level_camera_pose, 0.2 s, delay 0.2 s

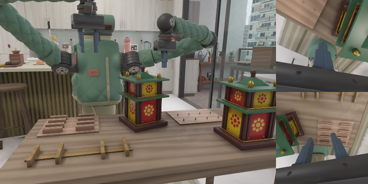R -181 7 747, 0 100 0, -87 0 -49, 40. L 134 86 1008, 0 100 -1, -87 -1 -49, 0. Camera 1115, 0 22 98, 100 -1 0
R455502437500600500413500451040 L534521502500600499413499451000

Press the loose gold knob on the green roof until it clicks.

L542528506500600500413500451000
